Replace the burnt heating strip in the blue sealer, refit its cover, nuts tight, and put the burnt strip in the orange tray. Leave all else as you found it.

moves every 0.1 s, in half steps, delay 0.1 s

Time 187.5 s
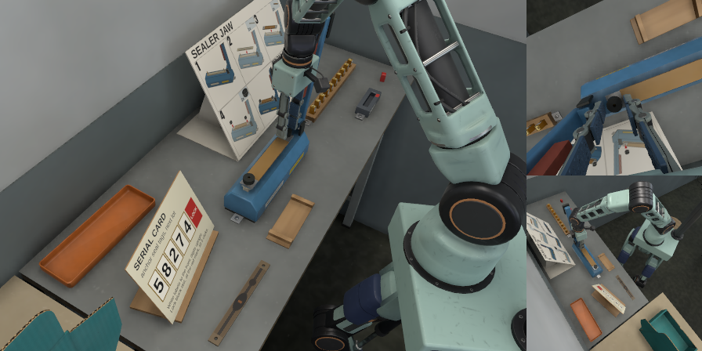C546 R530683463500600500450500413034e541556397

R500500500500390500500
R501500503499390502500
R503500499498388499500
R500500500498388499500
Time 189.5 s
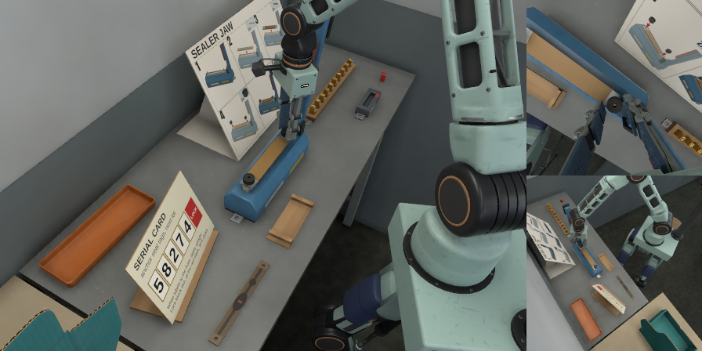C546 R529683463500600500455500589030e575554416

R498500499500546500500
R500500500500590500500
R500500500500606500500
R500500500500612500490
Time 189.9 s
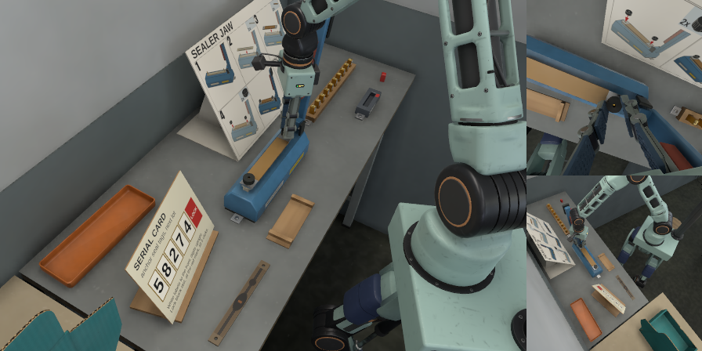C546 R530683463500600500495500600025e573554415

R500500500501610498500
R500500500501608498500
R500500500503608499500
R500500500503610499500
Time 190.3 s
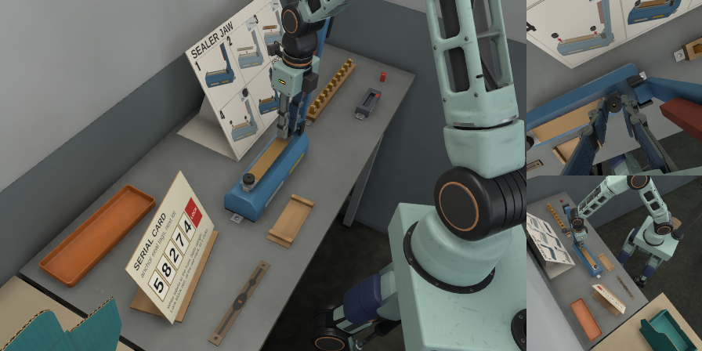C546 R529683463500600500572501570024e566553411

R500500500501608498500
R500500500500610500500
R500500500501612498500e474500485
R500500500501610498500
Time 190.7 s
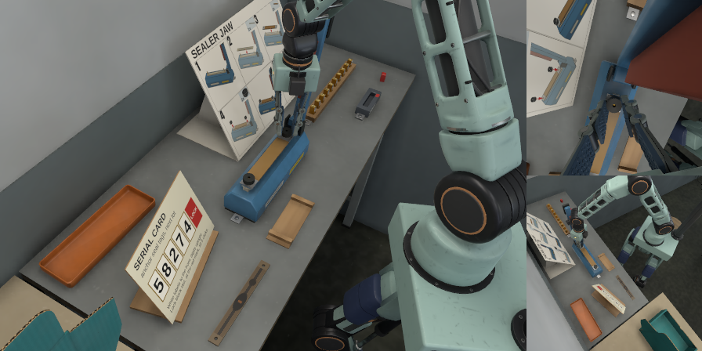C546 R529683463500600500600500494024e559552407

R501498498502610501500
R501498498502610501500
R501498498501608498500
R501498498501610498500
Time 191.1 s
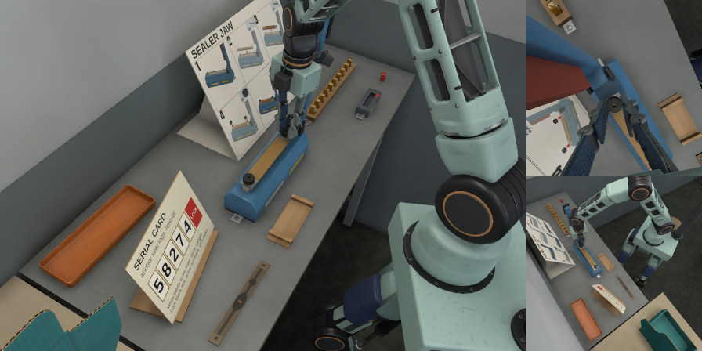C546 R529683463500600500562500422024e553553404

R501498498502608501500
R501498498502610501500
R501498498501612498500
R501498498501610498500
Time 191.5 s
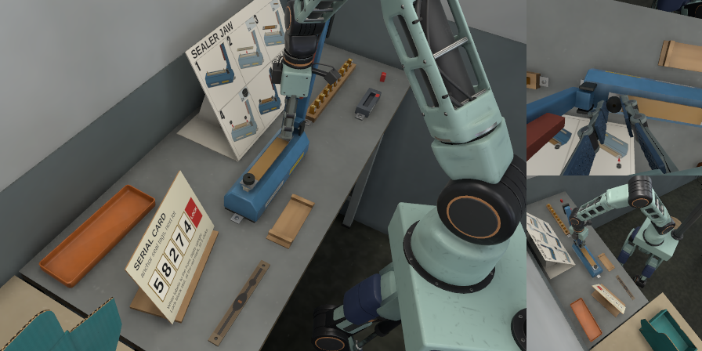C546 R529683463499600499483499401024e546555400

R501498498501608498500e471512483
R501498498501602498500
R501498498501564498500
R501498498501520498500
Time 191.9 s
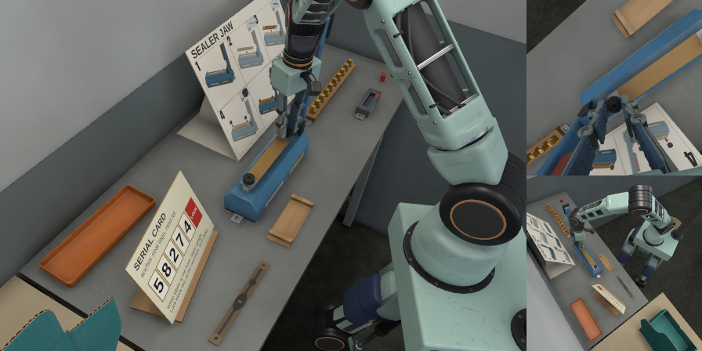C546 R529684463499600499420499441024e540558396

hold
hold
R501498498501500498510
R501498498501492498500
R500498500500452500500
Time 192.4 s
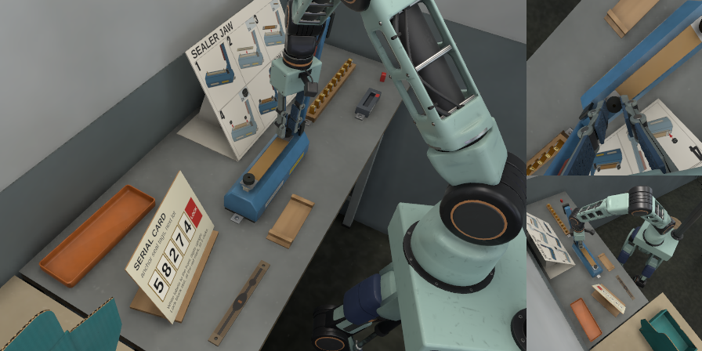C546 R530683463500600500417500444026e539558395

R499500502498410499500
R501500503500394500500
R500500500500390500500
R501500498498392499500
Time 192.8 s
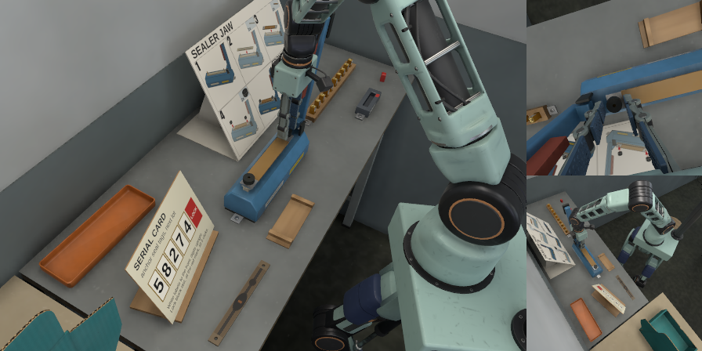C546 R529683463500600500461500408035e543556398

R500500500500390500500
R500500500500390500500
R500500500498392499500
R499500502498390499500
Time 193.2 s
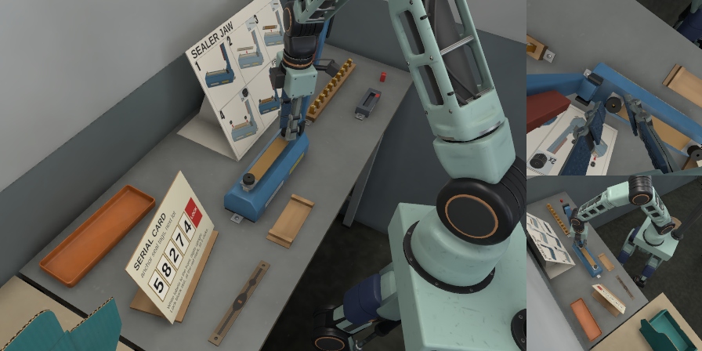C546 R530683463500600500541500409035e550554401

R500500500500390500500e537494519
R500500500499392502500
R500500500497390501500
R500500500498392499500
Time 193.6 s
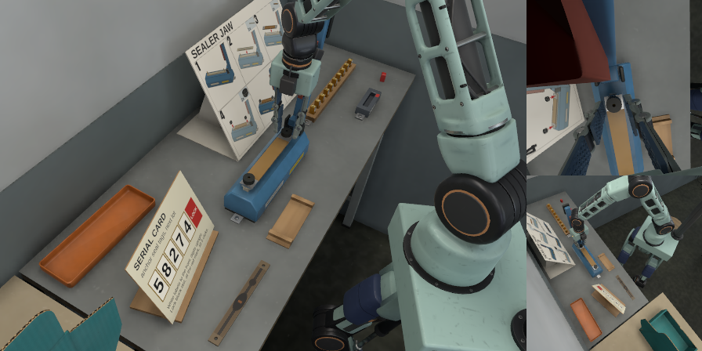C546 R530683463500600500595500470035e557553406

R500500500500392500500
R500500500500388500500
R500500500500390500500
R500502500498390499500
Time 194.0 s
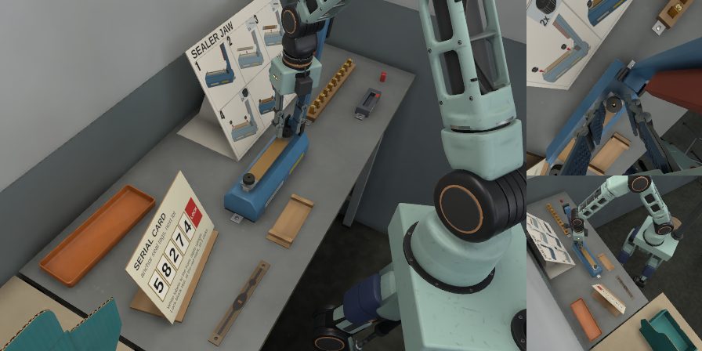C546 R530683463500600500586500551035e563552409

R500500500498392499500
R500500500498390499500
R501500498498388499500e538506522
R500502500499392502500
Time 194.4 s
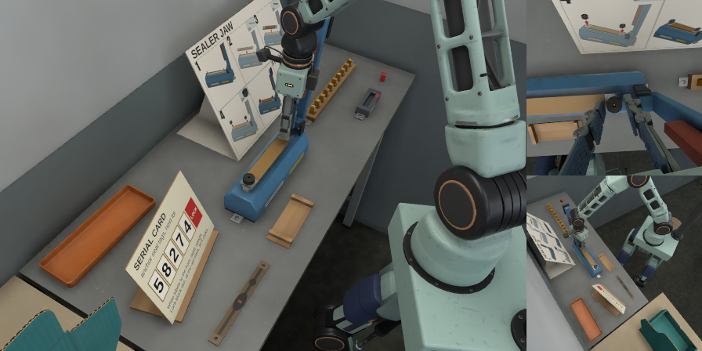C546 R529683463500600500519500598035e569553413

R500502500499402502483
R498500499500438500500
R500500500500486500500
R500500500500542500500
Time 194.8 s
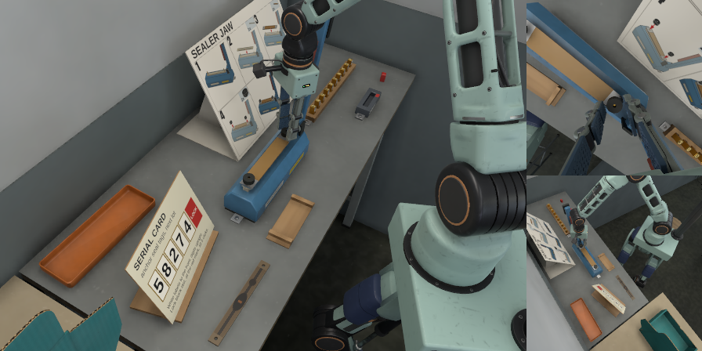C546 R530683463500600500453500588029e576554416

R500500500500584500500
R501500498500602500500
R501500498500606500500
R501500498500602500490
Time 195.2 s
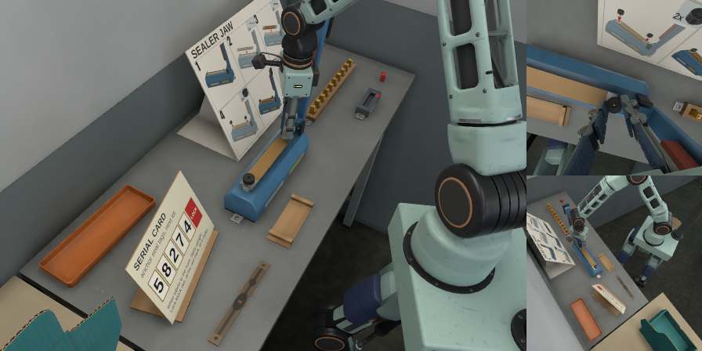C546 R529683463500600500503500600025e571553414

R501500498500602500500
R501500498500604500500
R501500498500602500500
R501500498500604500500
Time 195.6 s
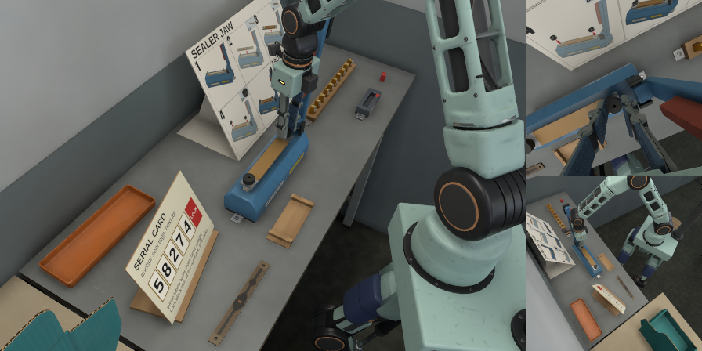C546 R529683463499600500572500569025e565552410

R501500498501602498500e476500486
R501500498500604500500
R501500498500602500500
R499500497500604500500
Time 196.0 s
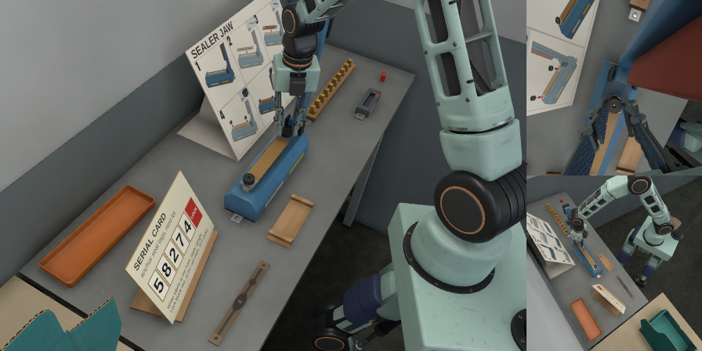C546 R529684463500600500600500497025e560553407

R499500497500602500500
R499500497501602498500
R499500497501602498500
R499498497502604501500
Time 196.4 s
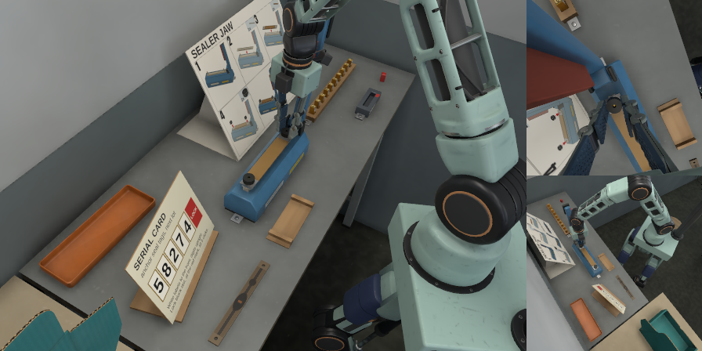C546 R530684463500600500569500428025e553553404

R499498497502604501500
R498498499502602501500
R498498499501600498500
R498498499501588498500
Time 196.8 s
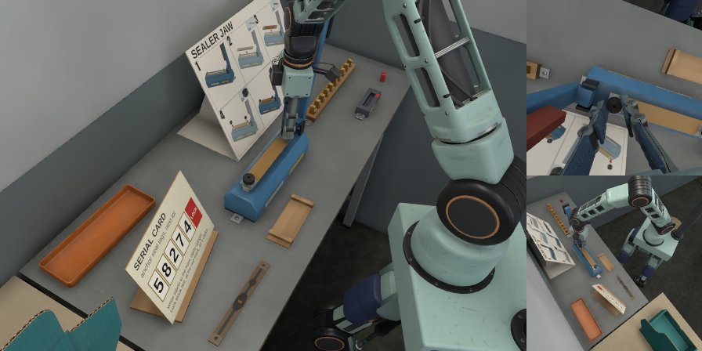C546 R530684463500600500498500400025e546555400

R498498499503574499500e483504490
R498498499502568501500
R500498500502562501500
R500498500500540500500
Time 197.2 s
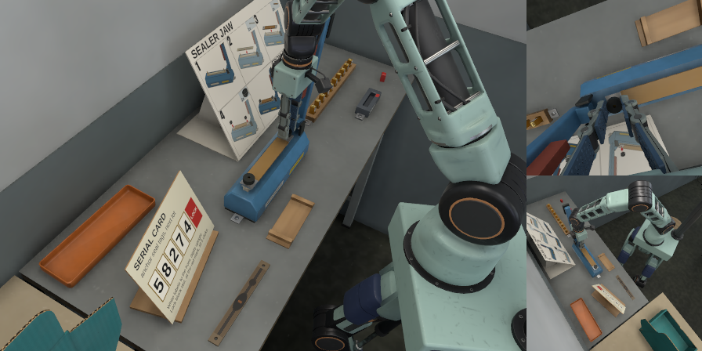C546 R530684463500600500442500418025e542557397

hold
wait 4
R500500500
hold
hold
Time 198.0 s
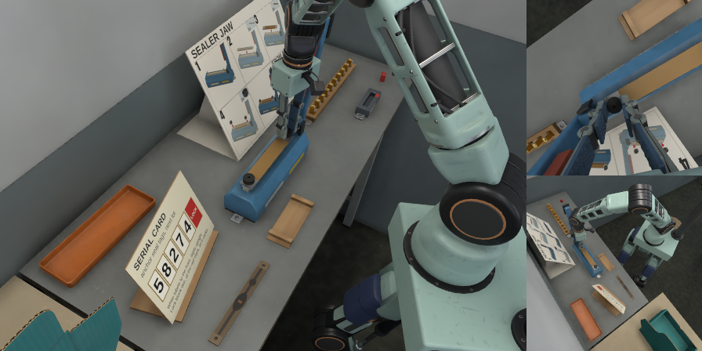C546 R530684463500600499429499430025e540557397

R500500500501516498500
R500500500501528498500
R500500500500520500500
R500500500500508500500
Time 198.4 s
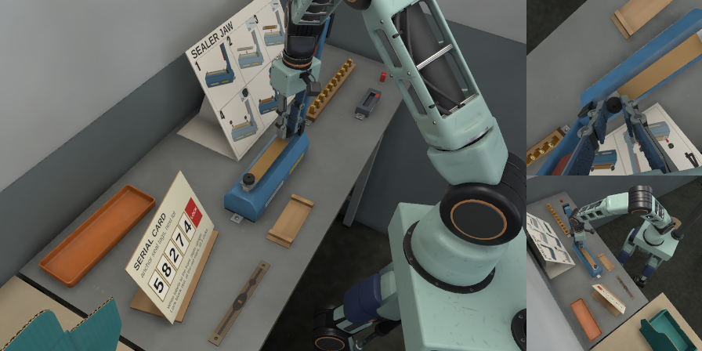C546 R530684463500600499422500438025e539558396

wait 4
R500502500
hold
hold
R500502500500502500510
R500502500500494500509
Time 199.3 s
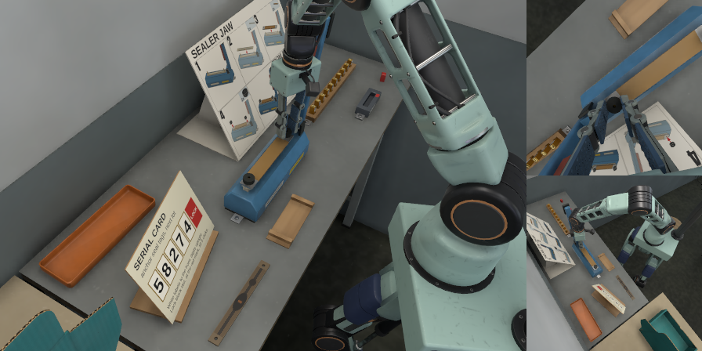C546 R530684463500600499421500439025e539558396

R500502500500458500500
R500500500500420500500
R500500500500402500500
R500498500500398500500
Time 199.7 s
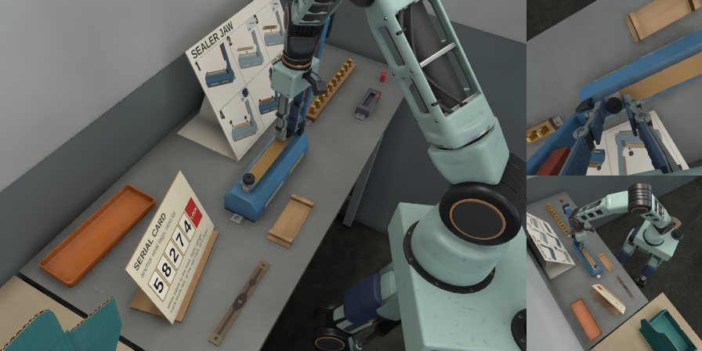C546 R530684463500600500443500418034e541557398

R500498500500400500500
R500500500500398500500
R500500500498400499500
R500500500498402499500
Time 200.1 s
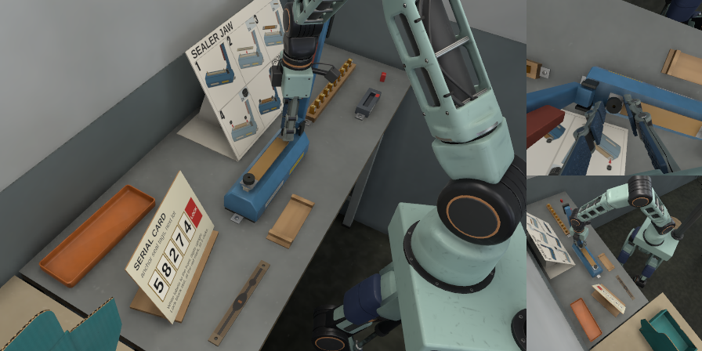C546 R530684463500600500518500402034e548554401

R499500502499400502500
R500500500499398502500
R500500500498402499500
R500500500498400499500
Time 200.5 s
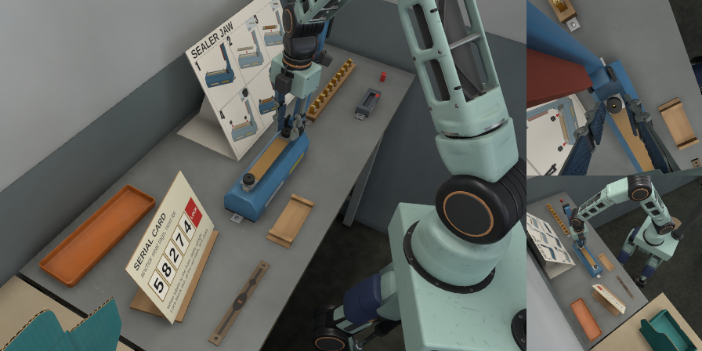C546 R530684463500600500581500441034e554553404

R500500500500400500500e536496518
R500500500500400500500
R500500500500402500500
R498500499498398499500
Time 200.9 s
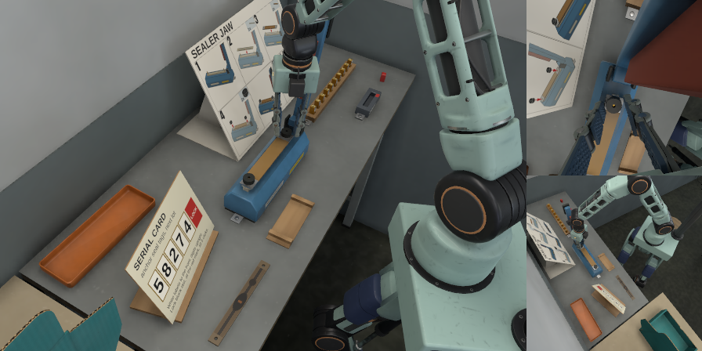C546 R530684463500600500599500513034e560552408

R500500500498400499500
R500500500497400501500
R500500500499400502500
R500500500500408500484
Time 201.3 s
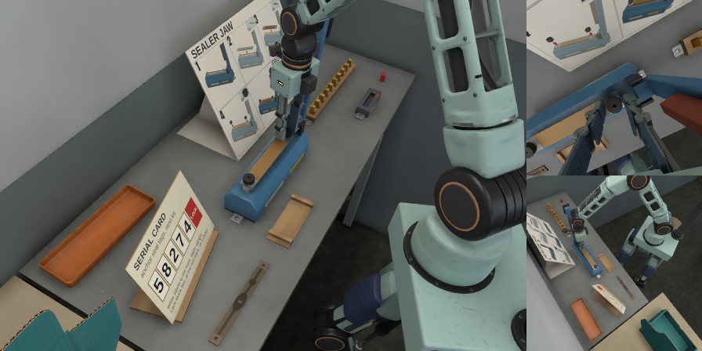C546 R529684463500600500561500579034e566553411

R500500500500442500500
R500500500500484500500
R500500500500514500500
R500500500500532500500
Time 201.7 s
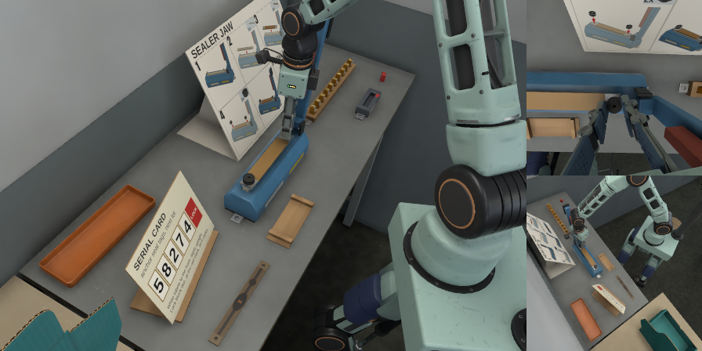C546 R529684463500600500522500598025e570553413

R500500500500540500500
R500500500500540500490
R500500500500526500500
hold
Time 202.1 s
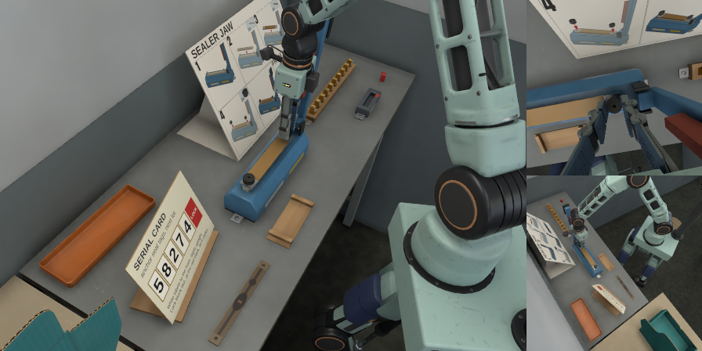C546 R529684463500600500545500589025e567553412

hold
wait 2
R500500500500502500510
R500500500500502500505
hold
